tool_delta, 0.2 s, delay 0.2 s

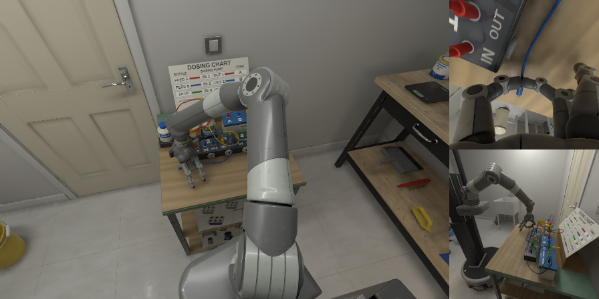R -185 857 603, -5 100 -3, 63 0 -78, 0, tips 0 -16 159, 30 103 172, 0 5 160, -30 105 171. Base. Head -28 50. Camera 1665, 0 77 64, 100 0 0

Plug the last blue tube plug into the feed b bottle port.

R501461436501534492501t500517490i500497502m500476483r500494503
